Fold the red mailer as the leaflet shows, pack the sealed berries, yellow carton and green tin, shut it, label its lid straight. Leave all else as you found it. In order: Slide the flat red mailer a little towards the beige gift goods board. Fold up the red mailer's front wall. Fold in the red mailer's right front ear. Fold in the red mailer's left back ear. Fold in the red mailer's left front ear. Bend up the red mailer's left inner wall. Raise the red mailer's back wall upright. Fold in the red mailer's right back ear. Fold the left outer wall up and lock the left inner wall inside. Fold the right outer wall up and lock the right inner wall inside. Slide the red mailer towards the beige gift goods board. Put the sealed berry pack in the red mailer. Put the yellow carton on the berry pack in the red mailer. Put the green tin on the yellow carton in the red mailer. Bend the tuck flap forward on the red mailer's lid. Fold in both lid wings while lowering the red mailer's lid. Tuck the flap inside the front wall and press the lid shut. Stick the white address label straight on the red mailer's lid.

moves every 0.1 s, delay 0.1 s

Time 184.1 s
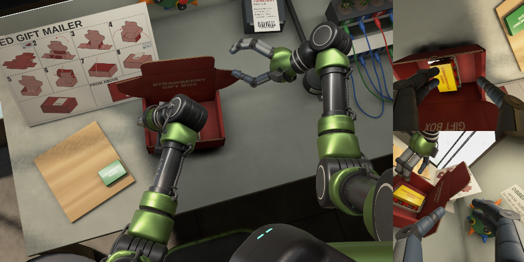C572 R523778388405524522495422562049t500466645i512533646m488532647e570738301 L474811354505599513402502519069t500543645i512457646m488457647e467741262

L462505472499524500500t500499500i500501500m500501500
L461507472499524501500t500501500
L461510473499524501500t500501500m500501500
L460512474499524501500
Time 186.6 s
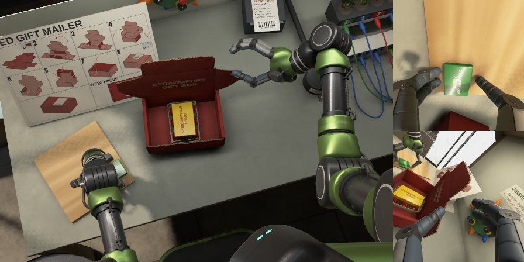C572 R523778387406524522495422562049t500466645i512533646m488532647e570738301 L435834329508600505445500584064t500541645i512460646m488460647e464743237

Lt500488500i500512501m500512500
Lt500488500m500512500
Lt500497500i500508501m500501500
Lt500498499i500503499m500502499
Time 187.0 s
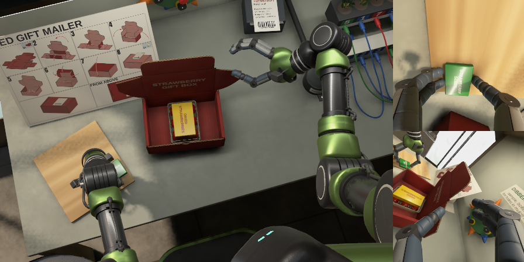C572 R523778387405524522495422562049t500466645i512533646m488532647e570738301 L435834329508600504445501583049t500532646i512465647m488468647e464743237

Lt500496499i500503499m500505499
L499501499t500494499i500505499
L499495499
L500488499i500505500m500505499
L500474499m500506499
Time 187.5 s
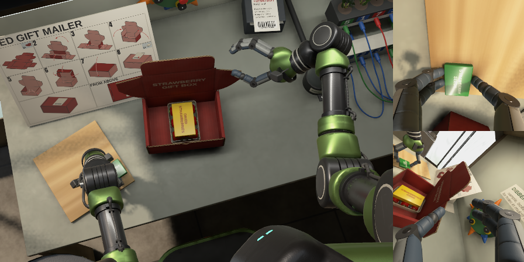C572 R523778388406524522495422562049t500466645i512533646m488532647e570738301 L435834329508600504445501583047t500531645i512467646m488468647e464743237

L500464499
L500468499
L500480499
hold
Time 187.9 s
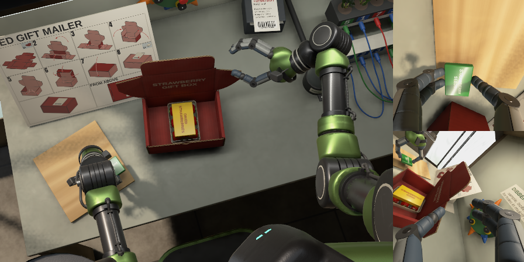C572 R523778387405524522495422562049t500466645i512533646m488532647e570738301 L435824329507600505445500583047t500531645i512467646m488468647e465742233

hold
hold
hold
hold
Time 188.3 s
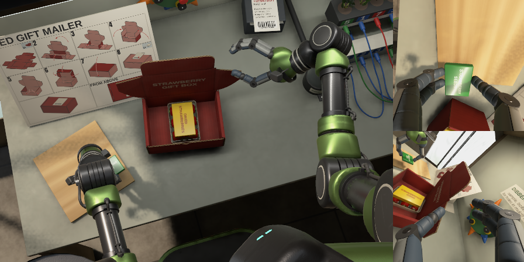C572 R523778388406524522495422562049t500466645i512533646m488532647e570738301 L435823329508600505445500583047t500531645i512467646m488468647e465742233

hold
L501500499
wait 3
L510486505500493500500
L520473511500485500500
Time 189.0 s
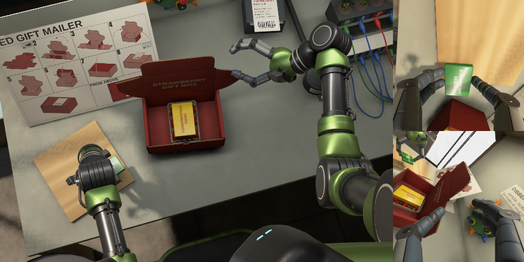C572 R523778388406524522495422562049t500466645i512533646m488532647e570738301 L435823329508600505445500583047t500531645i512467646m488468647e465742233

L530466517500479500500
L533468520500476500500
L536475522500476500500
L538482523500476500500
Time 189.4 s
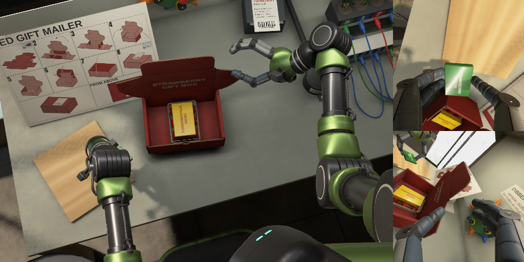C572 R523778387406524522495422562049t500466645i512533646m488532647e570738301 L443814334507600506430500572047t500531645i512467646m488468647e463742234

L540487524500476500500
L541490524500476500500
L541493524500476500500
L541495524500476500500
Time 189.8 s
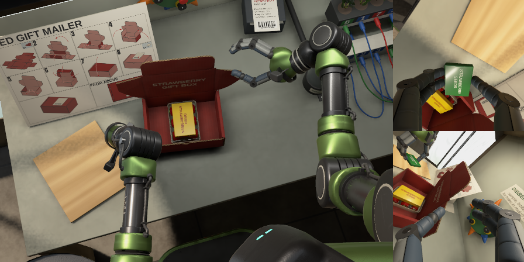C572 R523778388406524522495422562049t500466645i512533646m488532647e570738301 L455809341505600507414500550047t500531645i512467646m488468647e462743243

L541497523500476500500
L540498522500476500500
L539499521500476500500
L538499521500476500500
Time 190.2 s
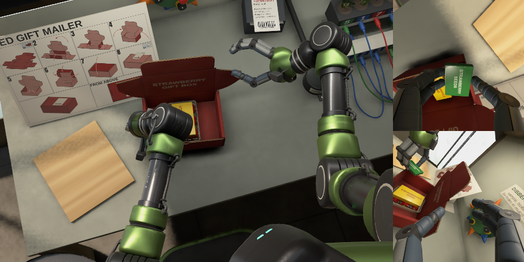C572 R523778388406524522495422562049t500466645i512533646m488532647e570738301 L470808350502600509402500522047t500531645i512467646m488468647e466741260

L537500522500478500500
L534501523500480500500
L529507524500487499500
L523515524500493499500
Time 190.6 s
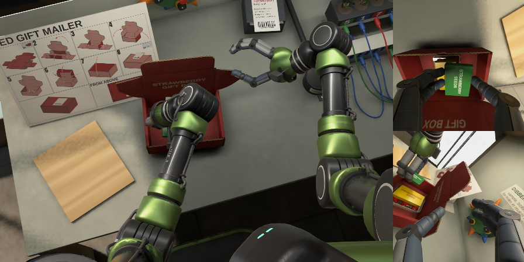C572 R523778388406524522495422562049t500466645i512533646m488532647e570739300 L481809356500600509400500500047t500531645i512467646m488468647e471738271

L515523520
L507528515
L502526509
L500522506
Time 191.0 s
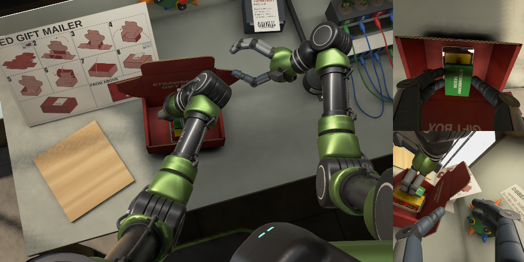C572 R523778388406524522495422562049t500466645i512533646m488532647e570739300 L487815364500600509400500494047t500531645i512467646m488468647e476733283

L499515503
L499510500500500500500t500496500i500502500m500504500
L499505499t500499500i500501500m500501500
Lt500501500i500499500m500499500
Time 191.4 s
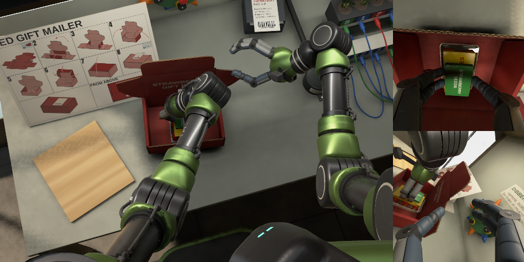C572 R523778388405524522495422562049t500466645i512533646m488532647e570739300 L487822366500600509400500494047t500532645i512467646m488468647e478730288

L500500499t500502500i500498500m500498500
Lt500503500i500496500m500497500
Lt500504500i500495500m500496500
Lt500507500i500495500m500494500
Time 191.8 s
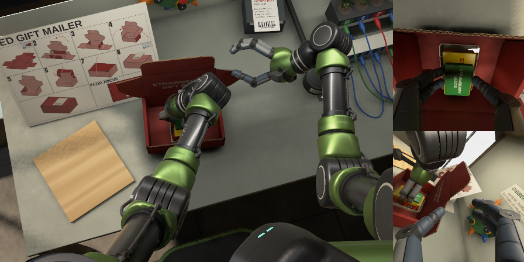C572 R523778388405524522495422562049t500466645i512533646m488532647e570739300 L487823366500600508400500494051t500534645i512465647m488466647e478730288

hold
hold
hold
hold
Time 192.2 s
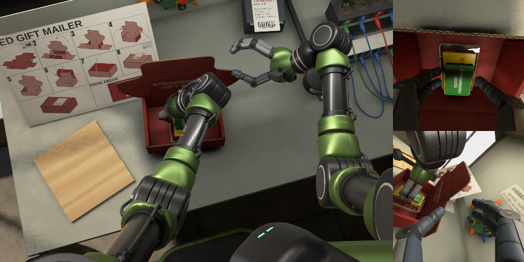C572 R523778388405524522495422562049t500466645i512533646m488532647e570739300 L487823366500600509400500494063t500540645i512461646m488461647e478730288

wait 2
L499493498
L499485497
L498471491500499499500
L497463484499497498500t500499500i500501500m500501500
L499468482498492495500t500496500i500503500m500503500
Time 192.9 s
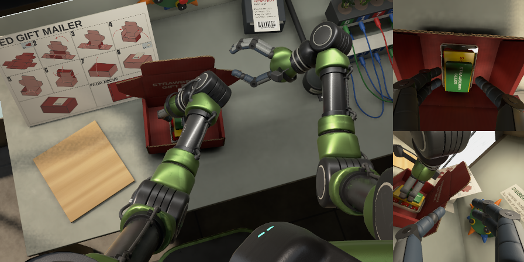C572 R523778388405524522495422562049t500466645i512533646m488532647e570739300 L487819365500600509400500493063t500540645i512461646m488461647e477732286

L502481483496487491500t500498500
L504492486495483488500t500497500i500503500m500503500
L505497488494482487500
L505498489494481486500t500496500i500502500m500503500
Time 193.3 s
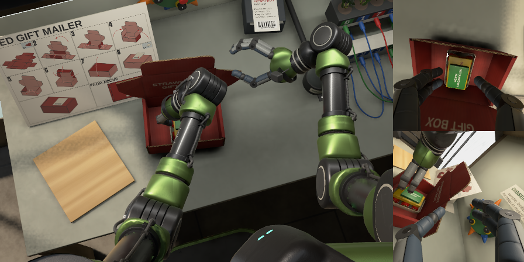C572 R523778387405524522495422562049t500466645i512533646m488532647e570738301 L488811359509599505403510479057t500537645i512464647m488463647e474735280

L505498489495481486500t500498500i500502500
L505498488495481486500t500497500i500503500m500503500
L505498488495481486500i500503500
L505497489495481486500t500497500m500503500
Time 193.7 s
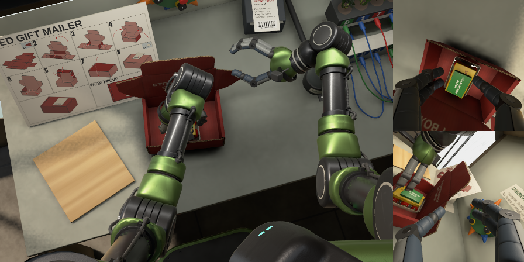C572 R523778388405524522495422562049t500466645i512533646m488532647e570739300 L490810356521598503410521461052t500535646i512465647m488466647e472735280

L505497490495481486500t500498500i500503500
L505498491495481487500t500497499m500503499
L505498491496481487500t500498500i500503500m500502500
L505499491496480487500t500497500m500503500
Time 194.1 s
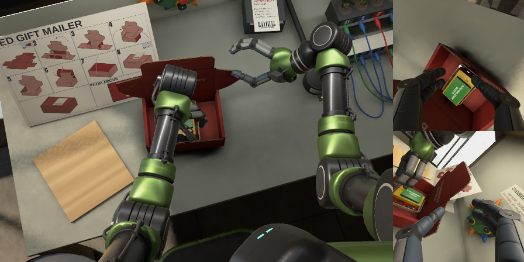C572 R523778388405524522495422562049t500466645i512533646m488532647e570739300 L492810353536593503425531441047t500532645i512468647m488469647e469736278

L504499490496480487500i500503500
L503500491496480487500t500497500m500502500
L502502490496480487500i500503500m500502500
L502502491496480487500t500497500m500503500
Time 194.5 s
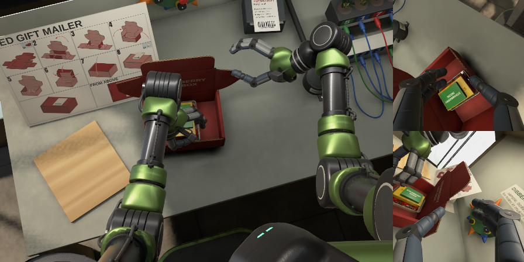C572 R523778388405524522495422562049t500466645i512533646m488532647e570739300 L494809351547588508445537425041t500529645i512471647m488471647e466738275

L502503491496480488500t500499500i500503500
L502504491496480488500t500497500
L501504491495480488500t500498500i500503500m500502500
L500505490495480488500t500497500m500502500
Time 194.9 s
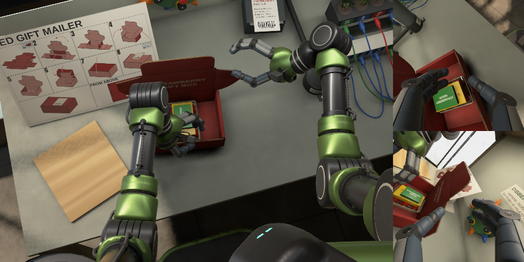C572 R523778388405524522495422562049t500466645i512533646m488532647e570739300 L495810348556581516469539413036t500526645i512474647m488474647e464739270

L500505491496479488500i500503500m500503500
L499506490496479489500t500497500
L499506491496479489500t500498500i500502500m500503500
L498506491496479489500t500497500i500502500
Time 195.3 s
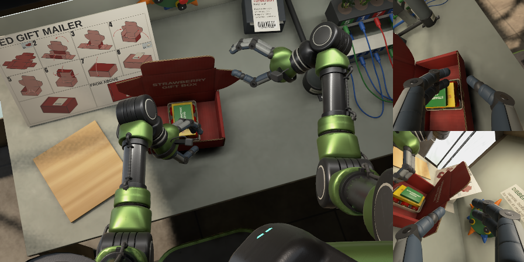C572 R523778388405524522495422562049t500466645i512533646m488532647e570739300 L495812346562574526495536407030t500523645i512477647m488476647e462741265

L498506491496479489500t500499500i500503500m500503500
L497507491496479489500t500498499
L497507491496480490500t500500501i500501500
L497505494497486493500
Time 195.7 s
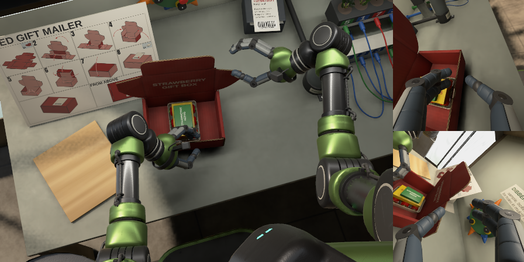C572 R523778388405524522495422562049t500466645i512533646m488532647e570738301 L495814343563568537521531407025t500521645i512480647m488479646e461742258

L498502495498492496500
L499500498
Lt500500499
hold
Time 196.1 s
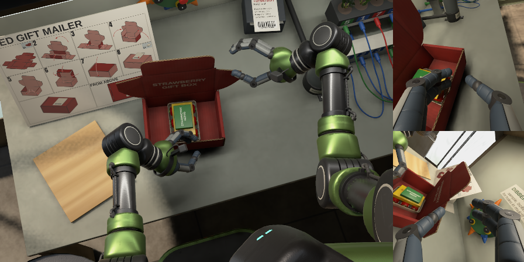C572 R523778387406524522495422562049t500466645i512533646m488532647e570738301 L494815342562565543535526410024t500521646i512480646m488480646e461742254

hold
R500498499 L500499499
Re500505500 L500498499e500505499
Re500511500 Le500511497
Re500517499 Le501517495
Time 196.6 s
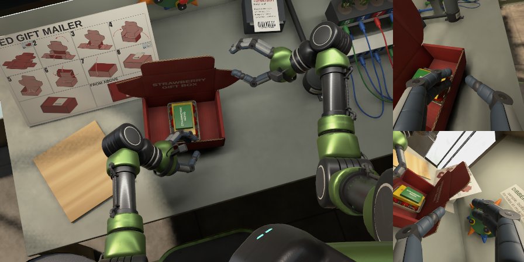C572 R523778388406524522495422562049t500466645i512533646m488532647e570739301 L494815342562565543535526410024t500521645i512480646m488480646e461743254

Re500520499 Le501520494
Re500520499 L500500499e501521494
R500499499e500518500 Le501519496
R500500498e500514500
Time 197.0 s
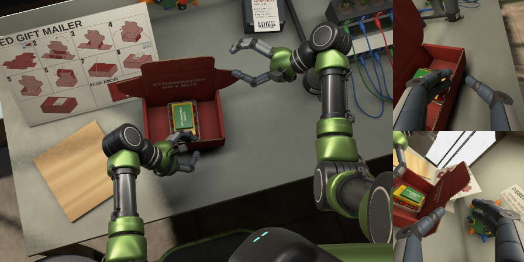C572 R523778388406524522494422562049t500466645i512533646m488532647e570745300 L494815342562566543535526410024t500521645i512480646m488480646e461748252

hold
hold
R500499499
hold
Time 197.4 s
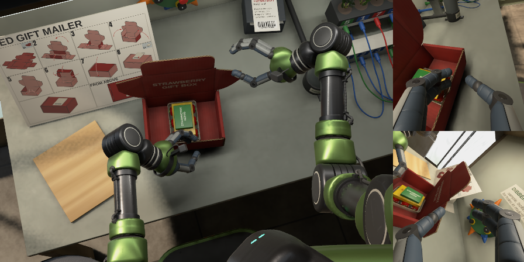C572 R523778387406524522495422562049t500466645i512533646m488532647e570748300 L494815342562566543535526410024t500521645i512480646m488480646e461752251

hold
L505505503501500500500
R497500499499501500500 L510511507
R487500499495503500500 L514516511
R475500500492506500500 L516517512
R465502499491504499500 L516518511500500501500
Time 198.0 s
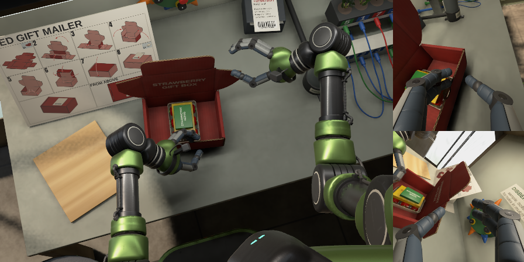C572 R522778388406524523495423563049t500466645i512533646m488532647e570748300 L496818344562565544535527410025t500521645i512480646m488480647e461752253

R460503498494501499500 L515516510t500497500i500504500m500504500
R460505496496496500500 L511511507t500496500i500505500m500505500
R465505496500494500500 Lt500496500m500505500
R477504497507492500500 Lt500496500i500505500m500505500
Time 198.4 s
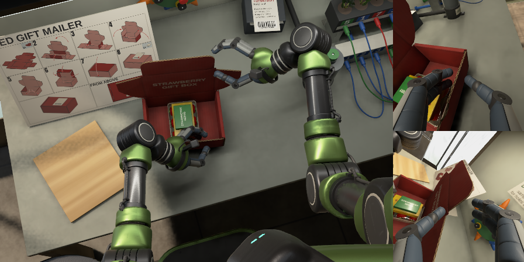C572 R510779388406527523496428569049t500466645i512533646m488532647e567748301 L501824348562566544535527410020t500519645i512483647m488482647e462751259

R488502498515492501500 Lt500496500i500505500m500505500
R496500498521492501500 Lt500496500i500505500m500505500
R500500498524492501500 Lt500496500i500505500m500505500
R502499496526494498500 Lt500496500i500505500m500505500
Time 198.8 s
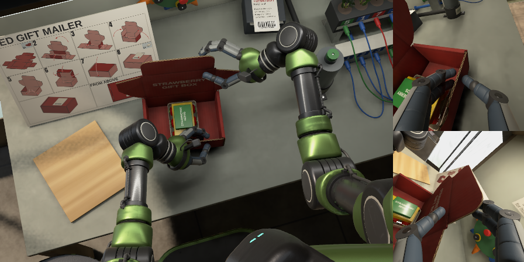C572 R504780387404524518491420560049t500466645i512533646m488532647e565747302 L502824348562566544535527410009t500514645i512488647m488488647e462751259

R503499494527495496500 Lt500496500i500505500m500505500
R503498492528497494500 Lt500501500i500505500m500505500
R503499491529497493500 Lt500494498i500504498m500505498
R503499491529498492500i500499500 Lt500485492i500511494m500511494
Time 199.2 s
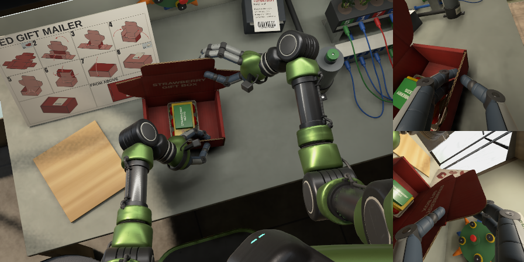C572 R505780386404522518485407533050t500466645i512533646m488532647e566749296 L502824348562566544535527410002t500512646i512493647m488493647e462751259

R503499491529499491500i500499500m500499500 Lt500476486i500517490m500517490
R503499492529500491500t500506499i500495499m500495499 Li500518490m500518490
R503499492529501490500t500514497i500489498m500489498 Lt500479488i500519490m500519490
R503499492529500490500t500522494i500482496m500483496 Lt500480489
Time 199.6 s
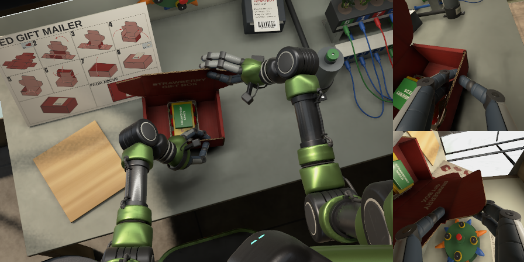C572 R506780383406525523475403503049t500466645i512534646m488531647e567751285 L502824348562566544535527410000t500508643i512494646m488494646e462751259

R502499492529500489500t500523493i500480496m500484496
R502501492528500489500t500513497m500491498
R501501492528500488500t500507499i500487498m500499501
R501502491528500488500t500502500i500492499m500504502
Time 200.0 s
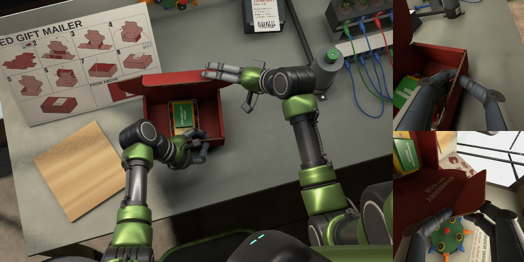C572 R506781381409528532464411474022t500481642i512527646m488514643e568752274 L502824348562566544535527410000t500508643i512494646m488494646e462751259

R501503491527501487500t500497502i500496500m500508503
R501506491525502487500t500494502i500500501m500510503
R500510492521503488500t500494502m500508502
R500518495511503493500t500494501i500502501
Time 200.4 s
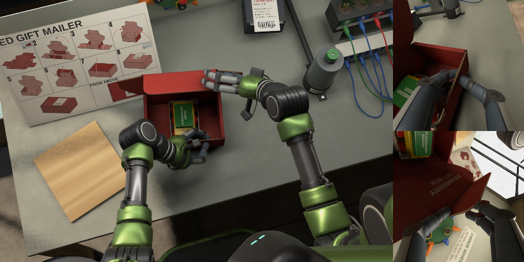C572 R507782379414530541452428451029t500477645i512525646m488521646e571752265 L502824348562566543535527410000t500508643i512494646m488494646e462751259

R500525498502503498500t500495501
R500523500t500495501
R500514500495502502500t500493501i500502501m500503500
R500498500488502505500t500492501i500501500 Lt500481490m500520489
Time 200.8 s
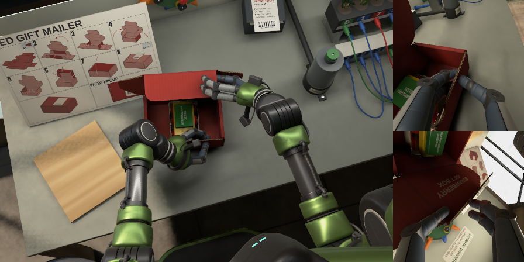C572 R507788378416530546447435446036t500474645i512528647m488526647e572752262 L502824348561566543535527410000t500508643i512494646m488494646e462751260

R501486501478502510500t500491501i500502500m500504500
R501482503470502514500t500492500
R500484503468502515500
R500490502475502511500t500499500
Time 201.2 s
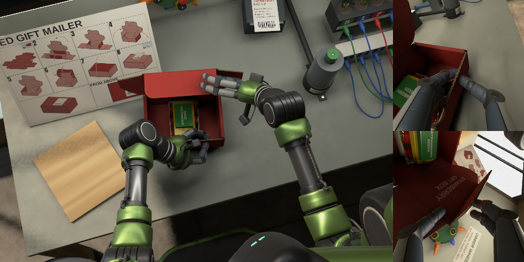C572 R507786379415531542452421461048t500466646i512531647m488529647e571752265 L502824348562566543535527410000t500508643i512494646m488494646e462751260

Rt500504500i500498499
Rt500505500
Ri500498499
hold
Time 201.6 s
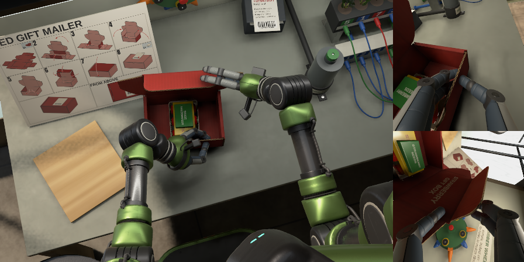C572 R507783379412531537460411480047t500467646i512531647m488530647e569752271 L502824348562566543535527410000t500508643i512494646m488494646e462751259

Ri500498500
R500499499499500500500t500499500i500501500m500502500 Lt500483492i500516491m500517491
R499498501491501503500 Lt500493497i500507497m500508497
R499496503481502507500 Lt500501500i500499500m500499500
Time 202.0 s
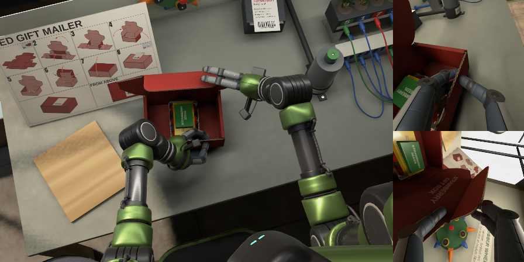C572 R507783379412531537460410481046t500468646i512531646m488531647e569752271 L502824348562566543535527410000t500508643i512494646m488494646e462751259

R508493505478503508500 Lt500502500i500498500m500498500
R520492504482502507500 Lt500502500i500497500m500497500
R532492501488502505500 Lt500503500i500496500m500496500
R538495498492502503500 L499499499t500503500i500495500m500496500
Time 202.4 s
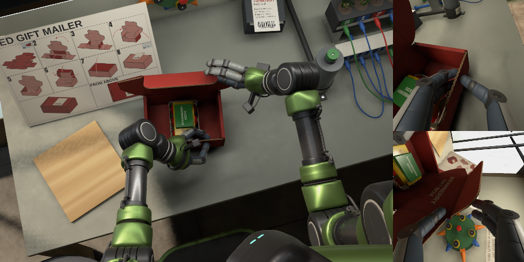C572 R510781381411531533468405501047t500467646i512532646m488532647e568752277 L502824348562566544535527410003t500512644i512491646m488491647e462751259

R535499497488505505500 L487487497t500512501i500489500m500489500
R526504500481510508500i500499500m500499500 L471471496500500499500t500505501i500495500m500496500
R518507502474514510500 L454463499500497497500t500508501i500491500m500491500
R514510504470515511500t500501500 L443463504500494493500t500502500i500496500m500496500
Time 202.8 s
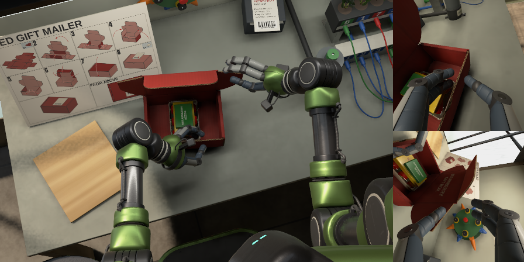C572 R521781381411530534475405518047t500467646i512531646m488531647e568752278 L497819348562565544535527410019t500519645i512483646m488484647e461751258

R513510504469516512500 L437470510500492491500t500504500i500494500m500494500
R513511505468516512500t500502500i500499500m500499500 L434476515500490490500
R513511504468516512500 L434480519500489491500t500503500i500496500m500496500
R512511504468515512500i500498500m500498500 L434484522500488492500t500503500i500497500m500497500
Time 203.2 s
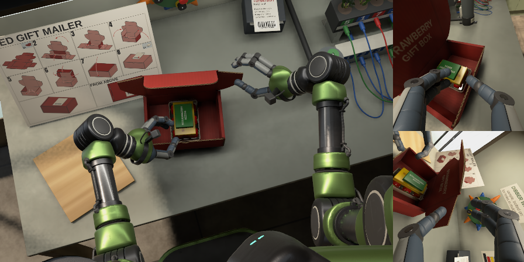C572 R526785383414531540497418557045t500469646i512530646m488531647e569752284 L474809352563559550547522415030t500524645i512477646m488477647e456751260

R512511504469515511500i500499500 L434485524500487493500
R511511505469515511500t500501500i500499500 L435487527500487493500t500503500i500497500m500497500
R510511505469516511500i500499500 L437486531500488491500
R509512505469516512500m500499500 L441486535499490489500t500503500i500497500m500497500
